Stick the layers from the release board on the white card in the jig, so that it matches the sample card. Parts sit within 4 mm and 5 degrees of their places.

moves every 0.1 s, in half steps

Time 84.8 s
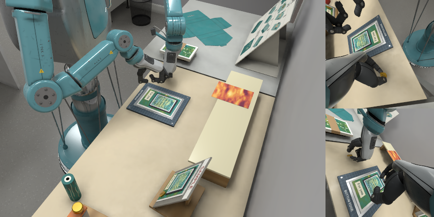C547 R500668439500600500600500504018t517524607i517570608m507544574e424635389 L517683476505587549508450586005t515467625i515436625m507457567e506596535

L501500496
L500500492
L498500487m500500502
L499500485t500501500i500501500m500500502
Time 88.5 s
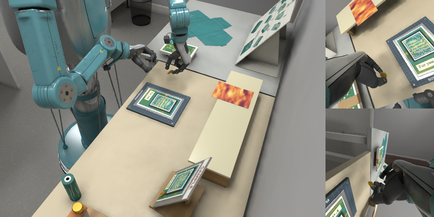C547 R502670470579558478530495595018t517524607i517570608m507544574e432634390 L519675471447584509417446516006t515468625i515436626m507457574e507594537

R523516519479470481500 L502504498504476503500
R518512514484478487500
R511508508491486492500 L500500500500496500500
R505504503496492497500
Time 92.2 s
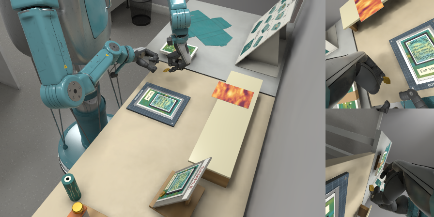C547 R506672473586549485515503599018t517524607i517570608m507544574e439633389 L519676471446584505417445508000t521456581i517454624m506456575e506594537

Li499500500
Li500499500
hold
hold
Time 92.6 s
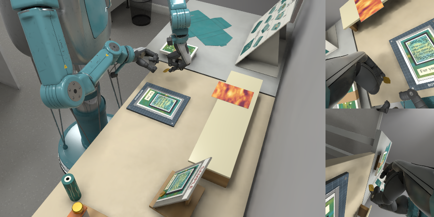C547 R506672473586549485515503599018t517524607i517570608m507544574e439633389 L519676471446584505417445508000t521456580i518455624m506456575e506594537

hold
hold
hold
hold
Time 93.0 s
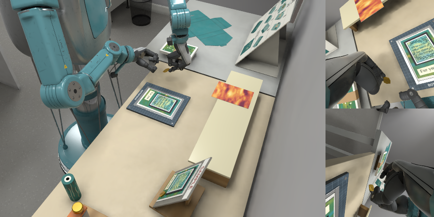C547 R506672473586549485515503599018t517524607i517570608m507544574e439633389 L519675471446584505417445508000t521456580i518455624m506456575e506594537

Li499497501
hold
Li499497501
Li499497501
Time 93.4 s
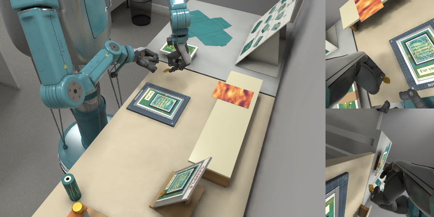C547 R506672473586549485515503599018t517524607i517570608m507544574e439633389 L519676471446584505417445508000t521456581i517453624m506456575e506594537

Li499497501
hold
hold
hold
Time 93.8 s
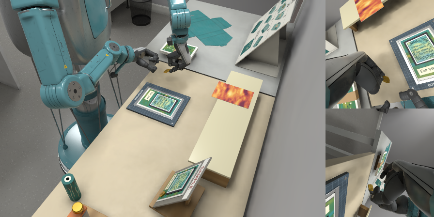C547 R506672473586549485515503599018t517524607i517570608m507544574e439633389 L519676471446584505417445508000t521456581i517450625m506456575e506594537

hold
hold
Li500501500
hold
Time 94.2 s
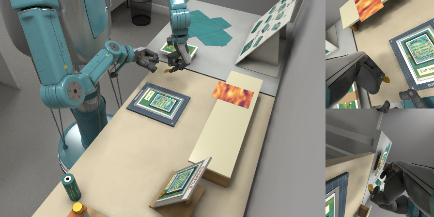C547 R506672473586549485515503599018t517524607i517570608m507544574e439633389 L519676471446584505417445508000t521456581i517451625m506456575e506594537

hold
Li500501500
hold
hold
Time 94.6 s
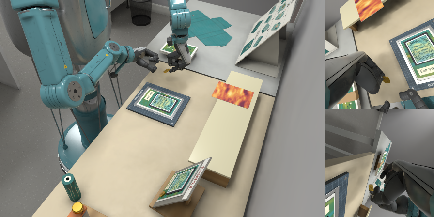C547 R506672473586549485515503599018t517524607i517570608m507544574e439633389 L519676471446584505417445508000t521456581i517453624m506456575e506594537

hold
hold
hold
hold
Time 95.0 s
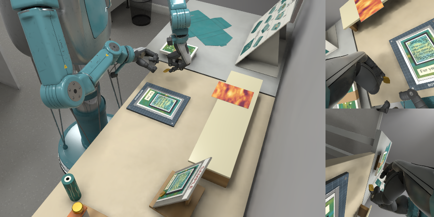C547 R506672473586549485515503599018t517524607i517570608m507544574e439633389 L519676471446584505417445508000t521456581i517453624m506456575e506594537

hold
hold
hold
hold
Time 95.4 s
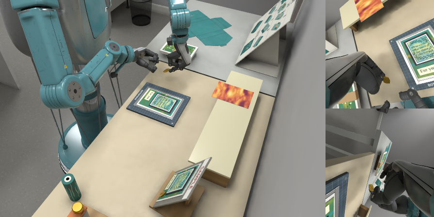C547 R506672473586549485515503599018t517524607i517570608m507544574e439633389 L519676471446584505417445508000t521456581i517453624m506456575e506594537

Li499499500
hold
Li499498501
hold
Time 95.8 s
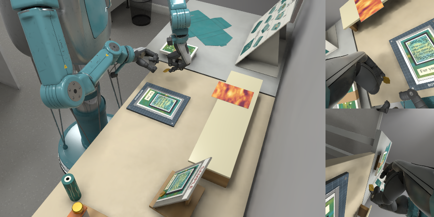C547 R506672473586549485515503599018t517524607i517570608m507544574e439633389 L519676471446584505417445508000t521456581i517453624m506456575e506594537

Li499497501
hold
hold
hold
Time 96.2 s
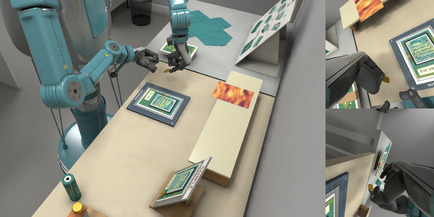C547 R506672473586549485515503599018t517524607i517570608m507544574e439633389 L519676471446584505417445508000t521456581i517450625m506456575e506594537

Li500501500
hold
Li500501500
Li500501500
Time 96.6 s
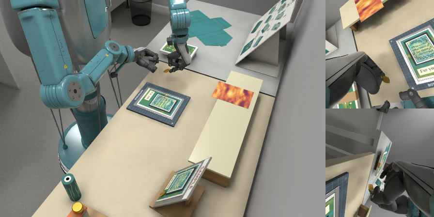C547 R506672473586549485515503599018t517524607i517570608m507544574e439633389 L519676471446584505417445508000t521456581i517451625m506456575e506594537

hold
hold
Li500501500
hold
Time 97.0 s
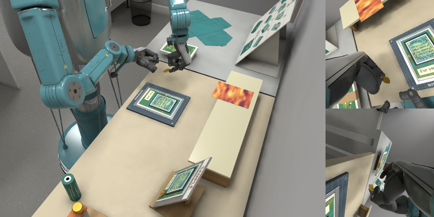C547 R506672473586549485515503599018t517524607i517570608m507544574e439633389 L519676471446584505417445508000t521456581i517452625m506456575e506594537

hold
hold
hold
Li499499500
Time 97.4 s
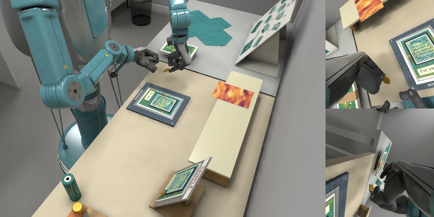C547 R506672473586549485515503599018t517524607i517570608m507544574e439633389 L519676471446584505417445508000t521456581i517454624m506456575e506594537

Li499498501
hold
hold
hold
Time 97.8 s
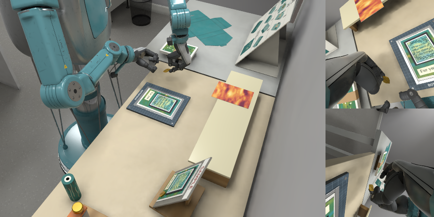C547 R506672473586549485515503599018t517524607i517570608m507544574e439633389 L519676471446584505417445508000t521456581i517452625m506456575e506594537

hold
Li500501500
hold
hold
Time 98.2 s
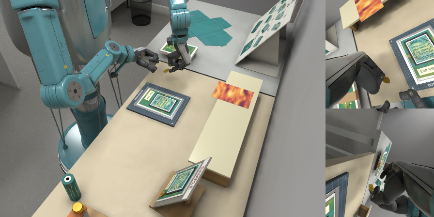C547 R506672473586549485515503599018t517524607i517570608m507544574e439633389 L519676471446584505417445508000t521456581i517453624m506456575e506594537

hold
hold
hold
Li499499500
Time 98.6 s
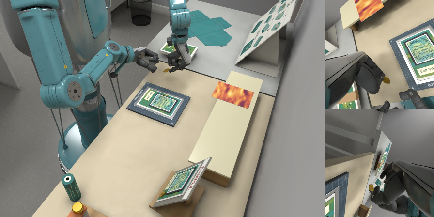C547 R506672473586549485515503599018t517524607i517570608m507544574e439633389 L519676471446584505417445508000t521456581i517453624m506456575e506594537

hold
Li499498501
hold
hold
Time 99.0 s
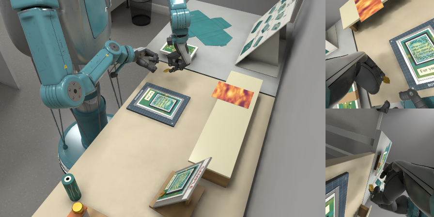C547 R506672473586549485515503599018t517524607i517570608m507544574e439633389 L519676471446584505417445508000t521456581i517452625m506456575e506594537

hold
hold
Li500501500
hold
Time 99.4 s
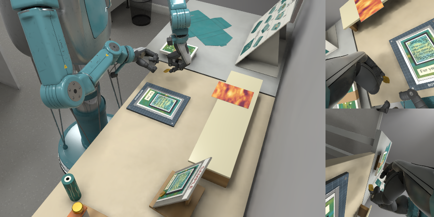C547 R506672473586549485515503599018t517524607i517570608m507544574e439633389 L519676471446584505417445508000t521456581i517451625m506456575e506594537

hold
hold
hold
hold
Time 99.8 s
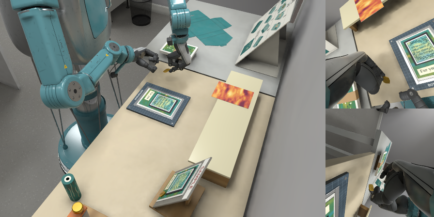C547 R506672473586549485515503599018t517524607i517570608m507544574e439633389 L519676471446584505417445508000t521456581i517453624m506456575e506594537

hold
hold
hold
hold
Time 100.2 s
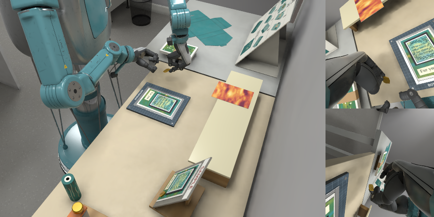C547 R506672473586549485515503599018t517524607i517570608m507544574e439633389 L519676471446584505417445508000t521456581i517453624m506456575e506594537

Li499499500
hold
hold
Li499497501
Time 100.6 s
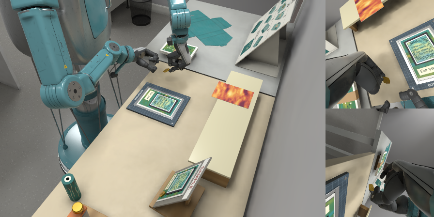C547 R506672473586549485515503599018t517524607i517570608m507544574e439633389 L519675471446584505417445508000t521456580i517454624m506456575e506594537

hold
hold
hold
hold
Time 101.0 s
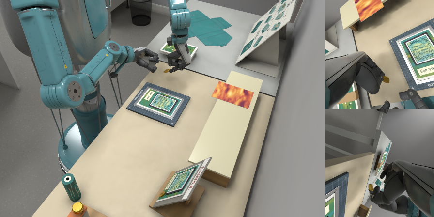C547 R506672473586549485515503599018t517524607i517570608m507544574e439633389 L519676471446584505417445508000t521456581i517451625m506456575e506594537

hold
hold
Li500501500
hold
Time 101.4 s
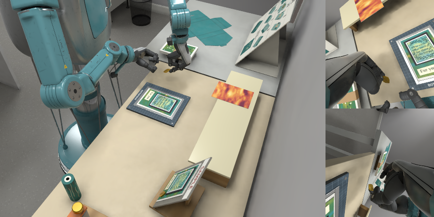C547 R506672473586549485515503599018t517524607i517570608m507544574e439633389 L519676471446584505417445508000t521456581i517451625m506456575e506594537

hold
hold
Li500501500
hold
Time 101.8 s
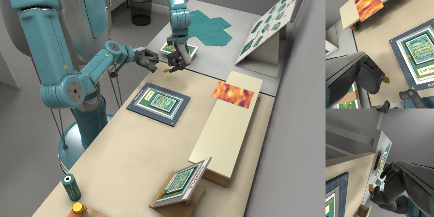C547 R506672473586549485515503599018t517524607i517570608m507544574e439633389 L519676471446584505417445508000t521456581i517452625m506456575e506594537

hold
hold
hold
hold
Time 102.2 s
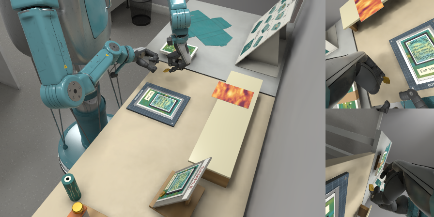C547 R506672473586549485515503599018t517524607i517570608m507544574e439633389 L519676471446584505417445508000t521456581i517453624m506456575e506594537

hold
Li500499500
hold
Li499498501
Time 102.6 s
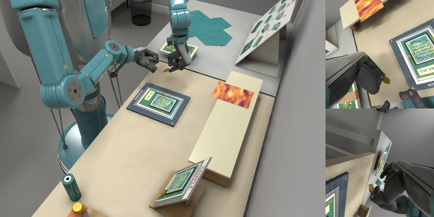C547 R506672473586549485515503599018t517524607i517570608m507544574e439633389 L519676471446584505417445508000t521456580i518454624m506456575e506594537

hold
hold
Li499498500
Li500499500
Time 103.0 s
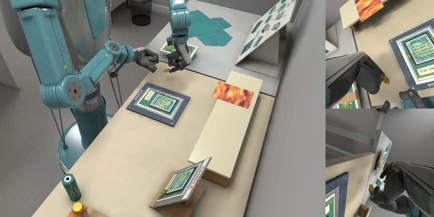C547 R506672473586549485515503599018t517524607i517570608m507544574e439633389 L519676471446584505417445508000t521456581i517451625m506456575e506594537

Li499498501
Li499495502
Li499497501
Li500501500
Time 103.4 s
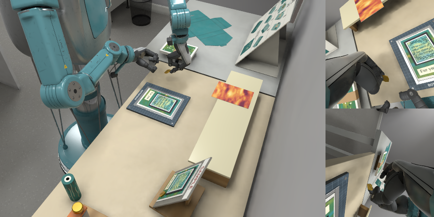C547 R506672473586549485515503599018t517524607i517570608m507544574e439633389 L519676471446584505417445508000t521456581i516448626m506456575e506594537

Li500504499
Li501505499
Li501505499
hold
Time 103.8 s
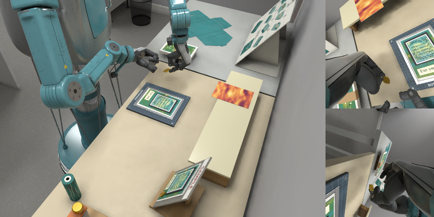C547 R506672473586549485515503599018t517524607i517570608m507544574e439633389 L519675471446584505417445508000t521456581i517452624m506456575e506594537

Li500502499
hold
hold
hold
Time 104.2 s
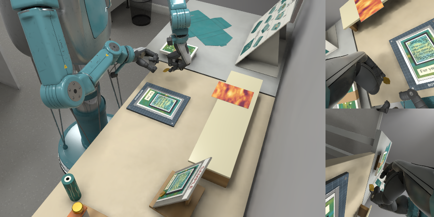C547 R506672473586549485515503599018t517524607i517570608m507544574e439633389 L519676471446584505417445508000t521456580i518455623m506456575e506594537

hold
hold
hold
Li499498501
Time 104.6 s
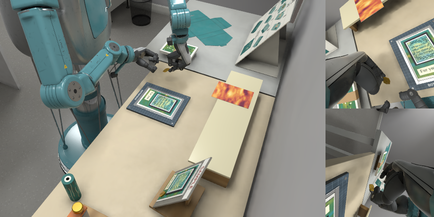C547 R506672473586549485515503599018t517524607i517570608m507544574e439633389 L519676471446584505417445508000t521456580i518455623m506456575e506594537

hold
Li499497501
Li499496501
Li499496501
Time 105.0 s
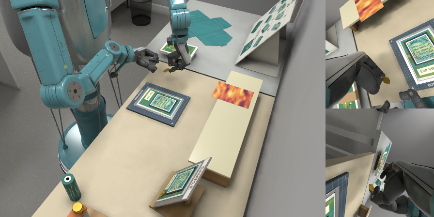C547 R506672473586549485515503599018t517524607i517570608m507544574e439633389 L519676471446584505417445508000t521456581i517453624m506456575e506594537

hold
Li499496501
Li499495501
hold
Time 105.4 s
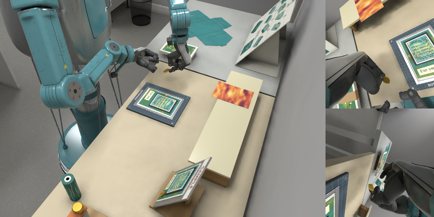C547 R506672473586549485515503599018t517524607i517570608m507544574e439633389 L519676471446584505417445508000t521456581i517453624m506456575e506594537

hold
Li499495502
hold
hold
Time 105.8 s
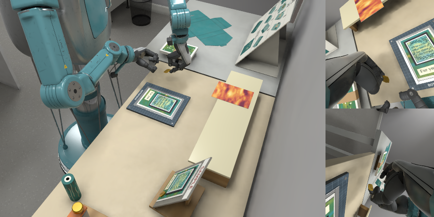C547 R506672473586549485515503599018t517524607i517570608m507544574e439633389 L519676471446584505417445508000t521456581i517448626m506456575e506594537

Li499498500
hold
hold
Li500501500
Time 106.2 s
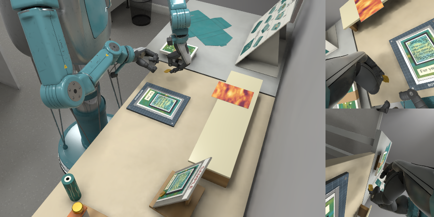C547 R506672473586549485515503599018t517524607i517570608m507544574e439633389 L519676471446584505417445508000t521456581i516447626m506456575e506594537

Li500502500
Li500503499
hold
hold
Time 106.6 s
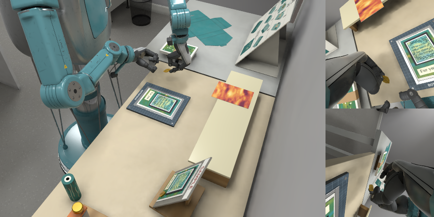C547 R506672473586549485515503599018t517524607i517570608m507544574e439633389 L519676471446584505417445508000t521456581i517450625m506456575e506594537

R504500501501500506500 Li499498501
R511500498501502515500 Li500503499
R521500496505502527500
R529502496506502540500 Li501505498
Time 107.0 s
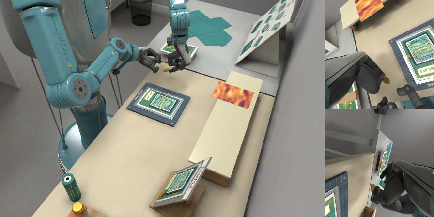C547 R509673472578561486516503599018t517524607i517570608m507544574e443631388 L519675471446584505417445508000t521456581i517453624m506456575e506594537

R532502494507502546500 Li500499500
R529502496505502546500
R523502497505502536500
R515502499503502523500 Li500502499
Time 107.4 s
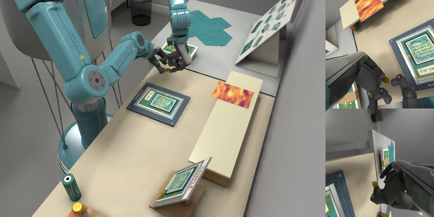C547 R514674472558580487516504599018t517524607i517570608m507544574e457624387 L519676471446584505417445508000t521456581i517451624m506456575e506594536

R506502499 Li499498501
Li500503499
Li499498501
Li500500499
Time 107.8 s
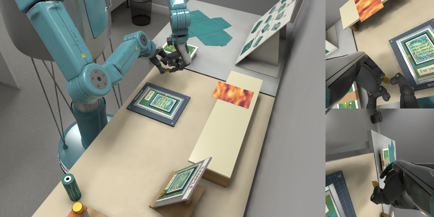C547 R514674472556582487517504599018t517524607i517570608m507544574e459623387 L519675471446584505417445508000t521456581i517452624m506456575e506594536

Li500500499
Li500501499
Li501506498
Li501507498
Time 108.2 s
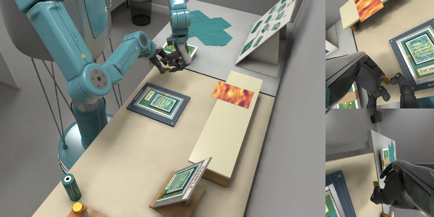C547 R514674472556582487517504599018t517524607i517570608m507544574e459623387 L519676471446584505417445508000t521456581i518455623m506456575e506594537

Li501507498
hold
Li501505498
hold
